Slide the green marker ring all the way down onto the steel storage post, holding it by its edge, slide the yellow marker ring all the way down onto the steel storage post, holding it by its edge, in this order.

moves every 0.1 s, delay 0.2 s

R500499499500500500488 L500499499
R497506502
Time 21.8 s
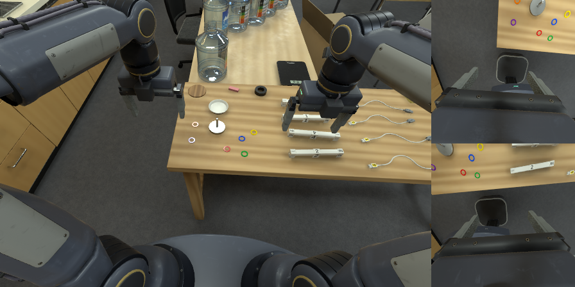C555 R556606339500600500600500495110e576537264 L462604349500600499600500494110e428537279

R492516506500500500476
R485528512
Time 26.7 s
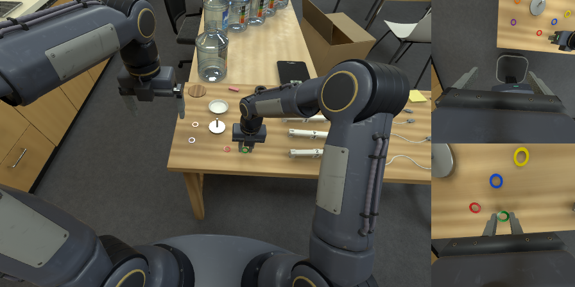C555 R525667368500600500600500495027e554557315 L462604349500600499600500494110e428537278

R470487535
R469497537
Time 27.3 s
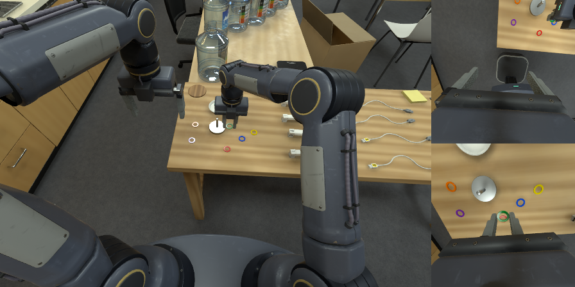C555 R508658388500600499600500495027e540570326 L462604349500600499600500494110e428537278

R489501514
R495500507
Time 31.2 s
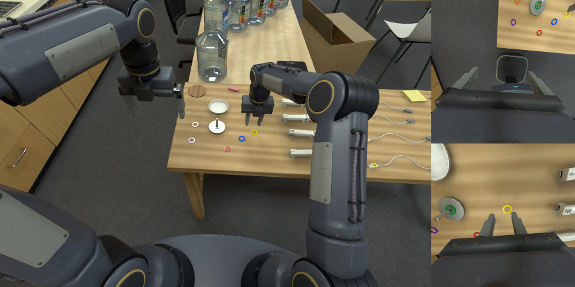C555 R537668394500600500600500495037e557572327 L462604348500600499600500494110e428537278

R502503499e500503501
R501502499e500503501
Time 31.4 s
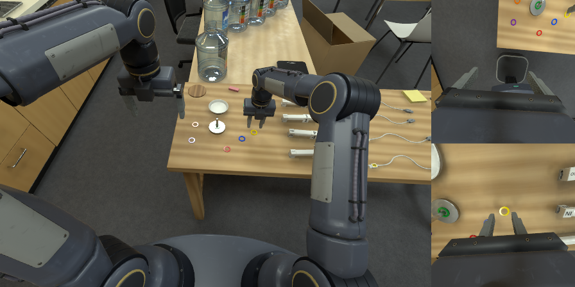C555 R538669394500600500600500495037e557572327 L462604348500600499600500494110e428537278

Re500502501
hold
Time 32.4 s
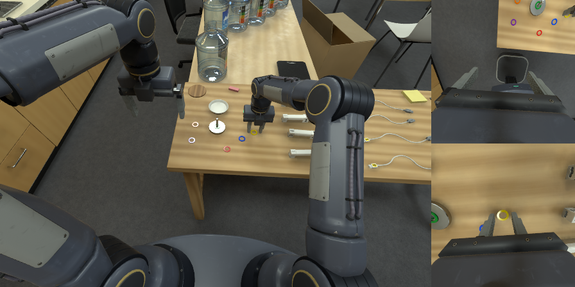C555 R539677393500600500600500495037e557576329 L462604348500600499600500494110e428537278

R500502499
R500501499500500499497
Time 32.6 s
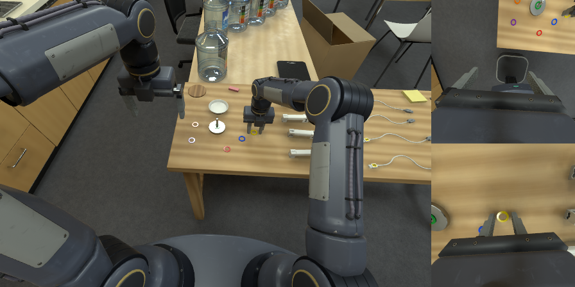C555 R538678393500600500600500495033e557576329 L462604348500600499600500494110e428537278

hold
R500501499500500500497
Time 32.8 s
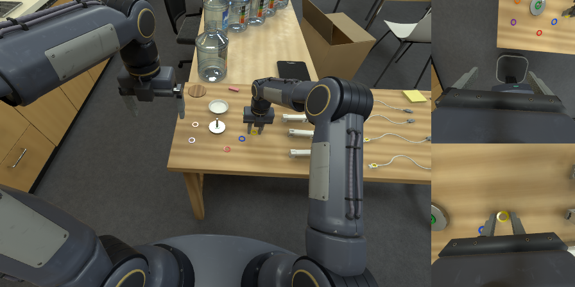C555 R539678393500600500600500495030e557576330 L462604348500600499600500494110e428537278

hold
R501501499500500500497
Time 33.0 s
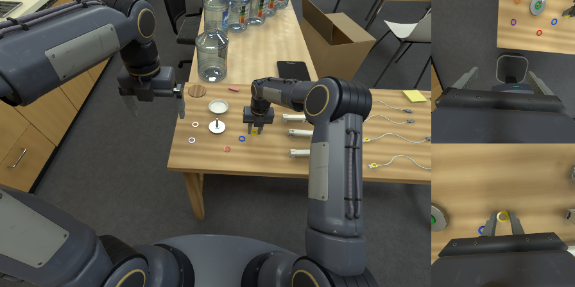C555 R538678393500600500600500495027e557576330 L462604349500600499600500494110e428537278

hold
hold
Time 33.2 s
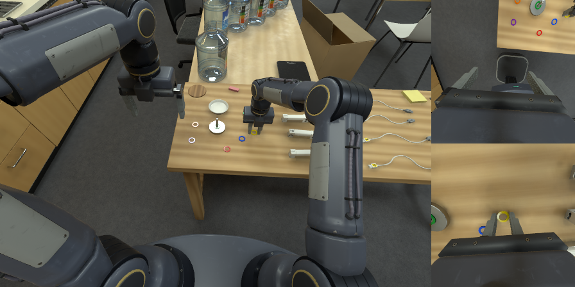C555 R538678393500600500600500495027e557576330 L462604349500600499600500494110e428537278

R500491499
R499480499
R494466500
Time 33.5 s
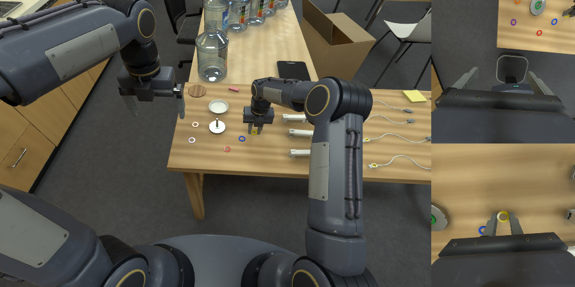C555 R539677393500600500600500495026e557576329 L462604349500600499600500494110e428537278

R488459501
R476461503
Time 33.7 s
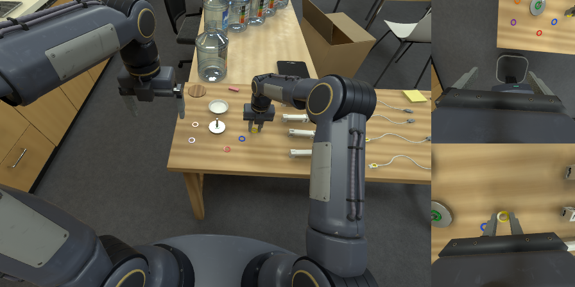C555 R538673393500600500600500495026e557574328 L462604348500600499600500494110e428537278

R465472505
R456485506
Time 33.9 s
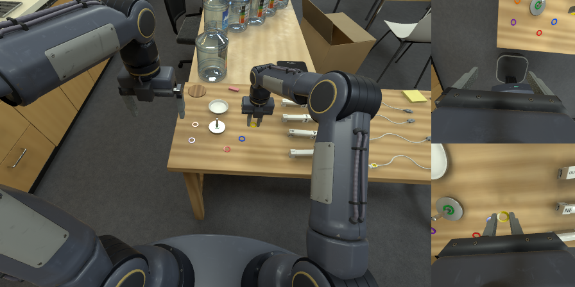C555 R533662394500600501600500495026e554570326 L462604348500600499600500494110e428537278

R454495506
R454500505
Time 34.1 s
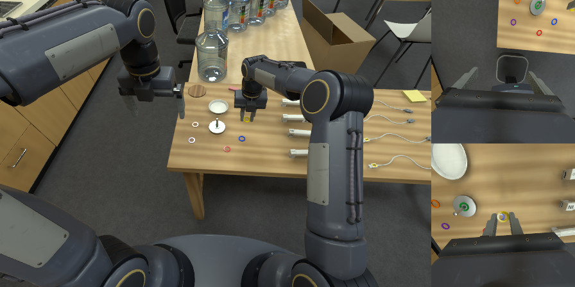C555 R524658395501600500600500495026e549570327 L462604348500600499600500494110e428537278

R458502505
R464502505
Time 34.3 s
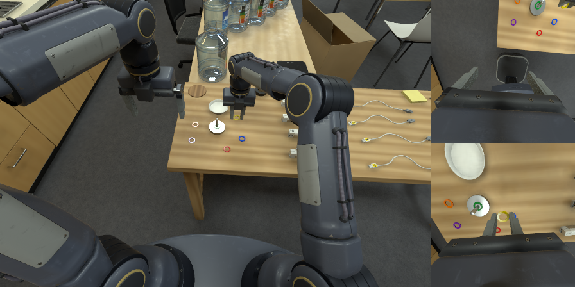C555 R514658396501600500600499495026e543574328 L462604348500600499600500494110e428537278

R472502503
R484501501
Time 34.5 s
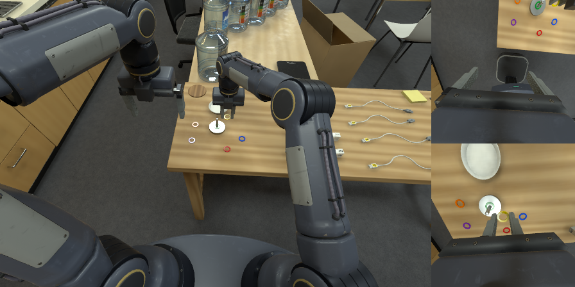C555 R506659398501600500600499495026e537577329 L462604348500600499600500494110e428537278

R492500500
R497499500
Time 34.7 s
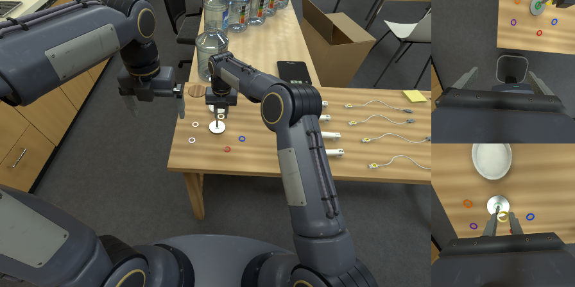C555 R502660398501600500600499495026e534579330 L462604348500600499600500494110e428537278

R497500500
R498500500
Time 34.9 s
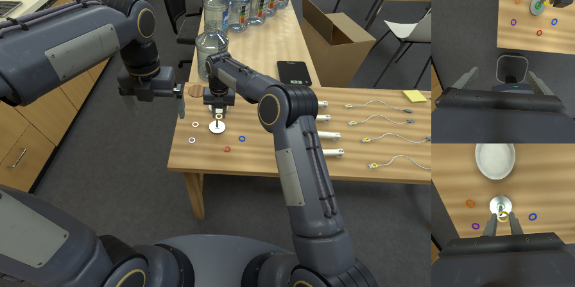C555 R501659398501600500600499495026e534580330 L462604348500600499600500494110e428537278

R498499499
hold
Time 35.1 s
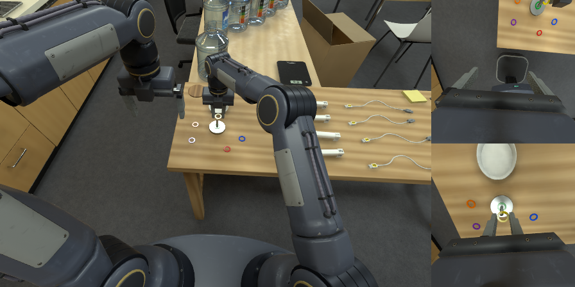C555 R500660399501600500600499495026e533580330 L462604348500600499600500494110e428537278

hold
hold
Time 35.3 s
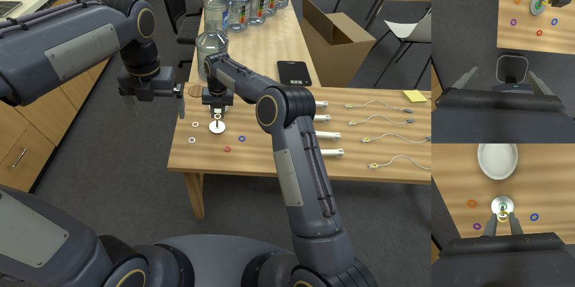C555 R500660399501600500600499495026e533580330 L462604348500600499600500494110e428537278

hold
R501507499500501501500
R500514499
R500521499
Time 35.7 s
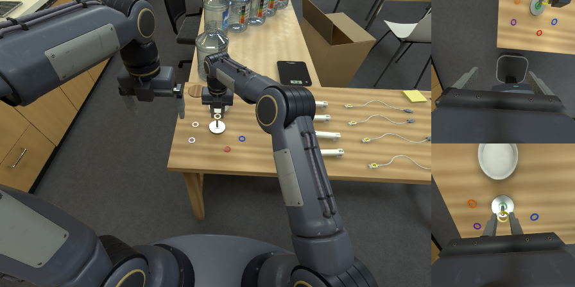C555 R500660399501600500600499495026e533580330 L462604348500600499600500494110e428537278

R500521499
R500522499
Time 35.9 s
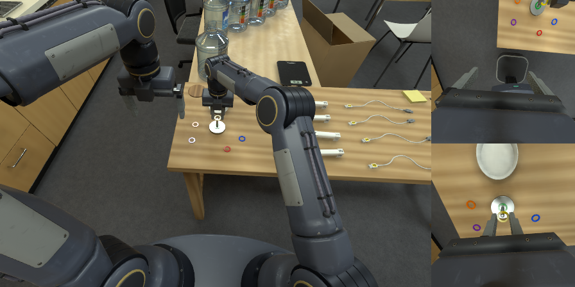C555 R500664399500600500600500494026e533582331 L462604348500600499600500494110e428537278

R500519499
R501513499
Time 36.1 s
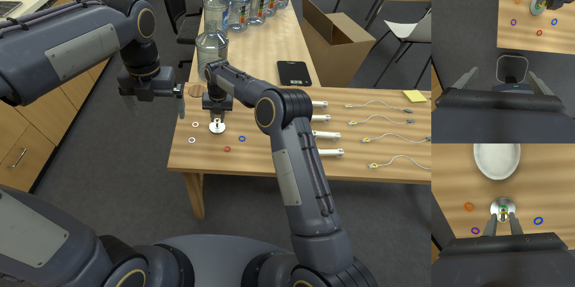C555 R500669399500600500600500494026e533585332 L462604348500600499600500494110e428537278

R501508499500500500510
R501503499
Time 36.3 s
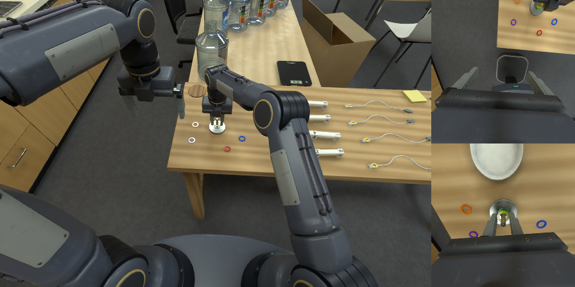C555 R500673399500600500600500494026e532586333 L462604348500600499600500494110e428537278

R501501499
R501500499
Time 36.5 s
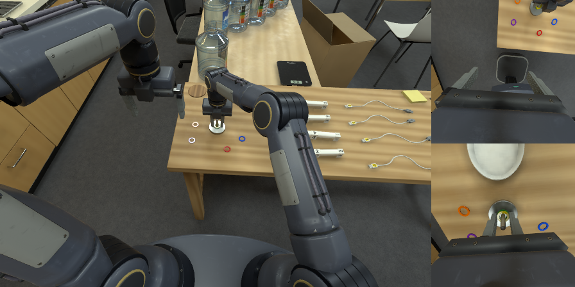C555 R500674399500600500600500494026e532587333 L462604348500600499600500494110e428537278

hold
hold
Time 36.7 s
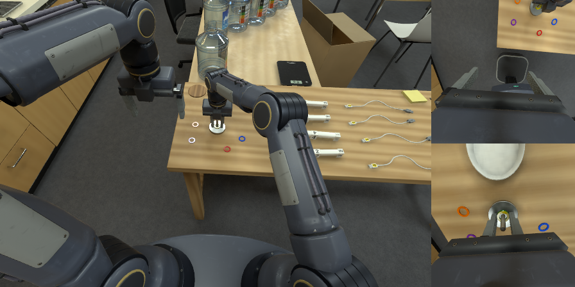C555 R500674399500600500600500494033e532587333 L462604348500600499600500494110e428537278

hold
hold
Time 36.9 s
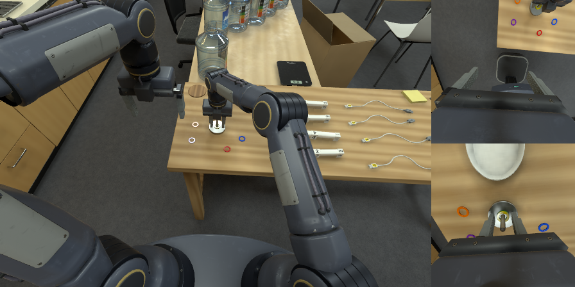C555 R500674399500600500600500494036e532587333 L462604348500600499600500494110e428537278

hold
R500488499
R500476498
R501464496
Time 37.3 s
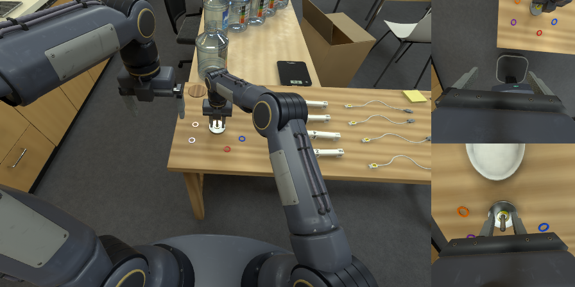C555 R500673399500600500600500494036e532586332 L462604348500600499600500494110e428537278

R502457493500500500508
R502452488
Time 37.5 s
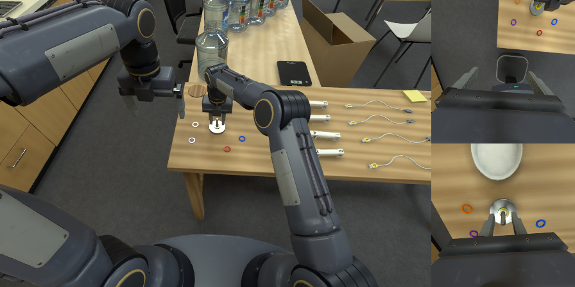C555 R500666398500600500600500494036e533582331 L462604348500600499600500494110e428537278

R503453482500500500528
R505456476
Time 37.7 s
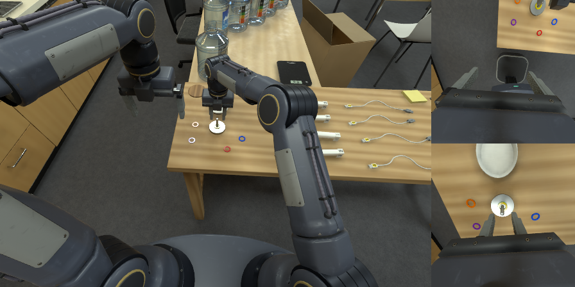C555 R500659397500600500600500494036e534579330 L462604348500600499600500494110e428537278

R505461473499500500530
R505469473e514474482
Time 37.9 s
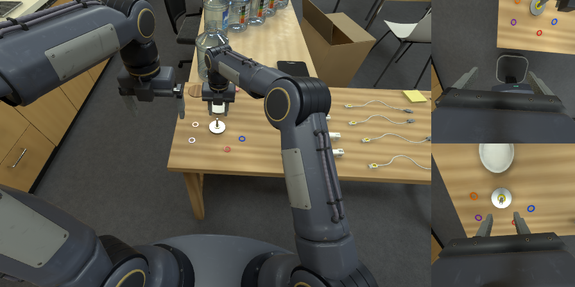C555 R501647391500600501600500494060e537568324 L462604348500600499600500494110e428537278

R504476476500500500505
R503486484
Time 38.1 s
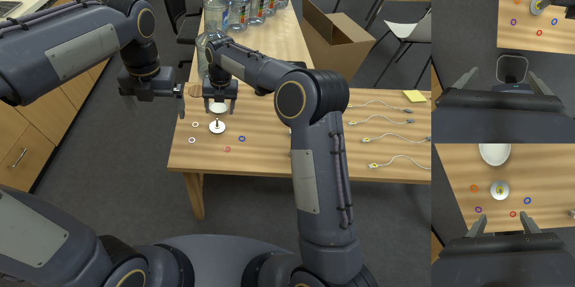C555 R502640386500600500600500494076e540562319 L462604348500600499600500494110e428537278

R501493491
R501496495
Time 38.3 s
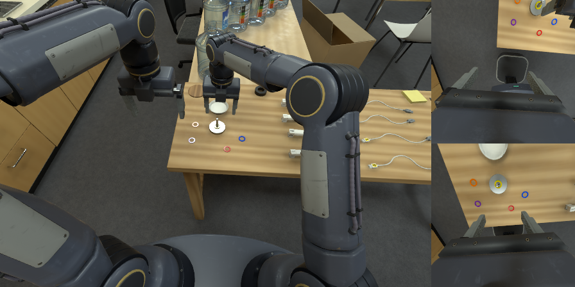C555 R502636382500600501600500494080e541558317 L462604349500600499600500494110e428537279

R501497496
hold
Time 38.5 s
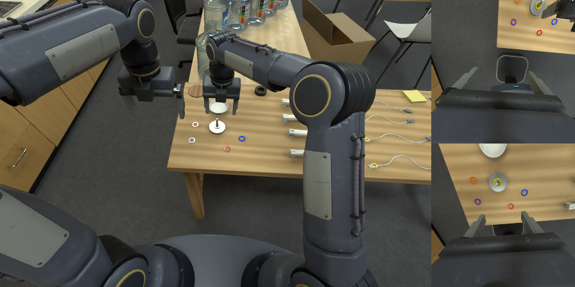C555 R503636381500600500600500494080e542558316 L462604349500600499600500494110e428537278

hold
hold
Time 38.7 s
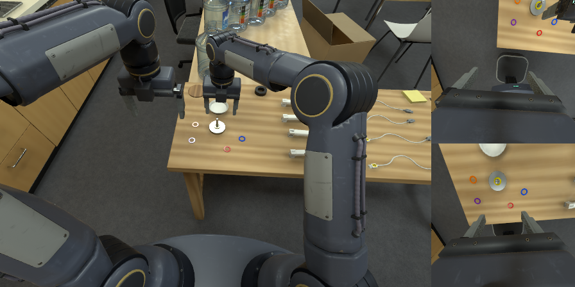C555 R503636381500600500600500494080e542557316 L462604349500600499600500494110e428537278

R501499499
hold
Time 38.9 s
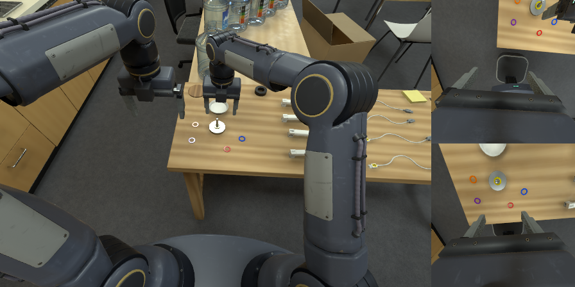C555 R503635381500600500600500494080e542557315 L462604349500600499600500494110e428537278

hold
hold
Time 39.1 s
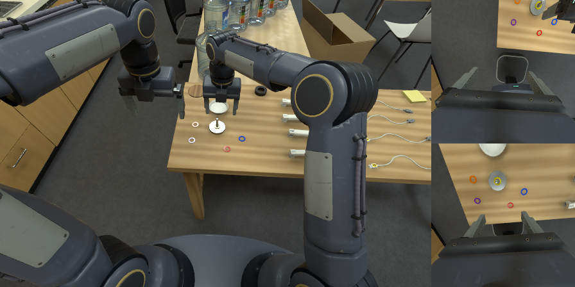C555 R503635381500600500600500494080e542557315 L462604349500600499600500494110e428537278

hold
hold
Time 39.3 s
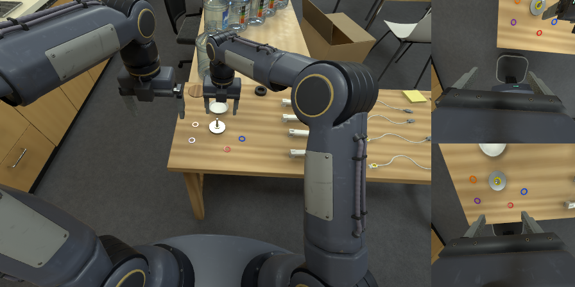C555 R503635381500600500600500494080e542557315 L462604349500600499600500494110e428537278

hold
hold
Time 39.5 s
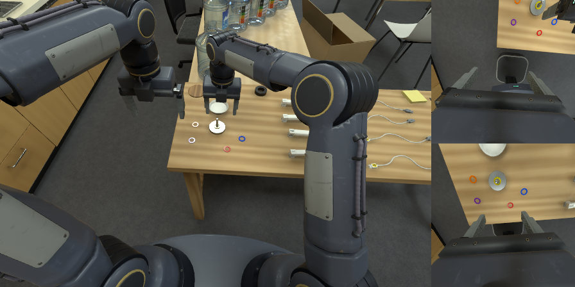C555 R503635381500600500600500494080e542557315 L462604349500600499600500494110e428537278

done
